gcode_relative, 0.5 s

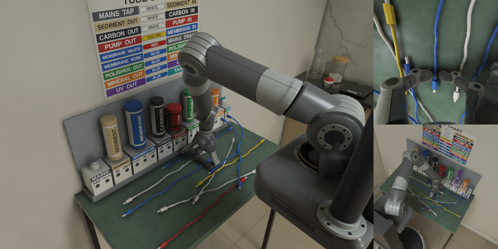R 560 -47 865, 0 0 -100, 100 6 0, 12, tips 0 -19 158, 30 124 157, 0 17 160, -30 124 157. Base. Camera -139 623 1715, 65 -53 -55, -63 -78 0

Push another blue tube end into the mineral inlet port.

G91 G1 X0.6 Y-7.2 Z-2.0 A0.0 B0.0 C0.0 S0.0
M100 (thumb) 0.0 16.7 -9.0
M100 (index) 0.0 -10.4 8.3
M100 (middle) 0.0 -25.7 -14.8
M100 (ring) 0.0 -11.7 8.4
